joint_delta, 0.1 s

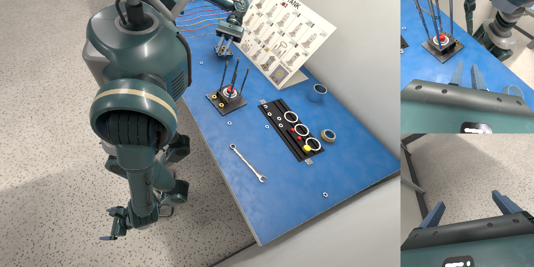R joints 1 24 -114 36 -79 43 -166, -183 -311 478, -82 -1 -57, -1 100 0, 110. L joints 80 89 -92 109 -35 87 -103, 286 293 1007, -34 -79 -51, -91 40 -2, 20. Torso joints 406. Base. Camera 165 -491 1568, 6 55 -84, 100 2 9

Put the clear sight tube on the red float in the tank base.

L483590498525481533457500
